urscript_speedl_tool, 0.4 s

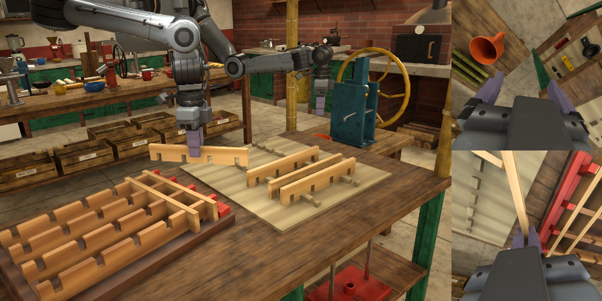R -95 320 830, 0 100 0, -30 0 -95, 11. L 352 367 1335, 0 100 0, -29 0 -96, 94. Base. Camera 435, -2 36 93, 100 6 0

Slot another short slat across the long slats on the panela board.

speedl(in_tool([-0.075, 0.266, -0.001, 0.00, -0.01, 0.76]), a=5) # right
rq_move(254) # right
speedl(in_tool([0.000, 0.000, 0.000, 0.00, 0.00, 0.00]), a=5) # left
rq_move(0) # left
set_base([0.000, 0.000, 0.000])
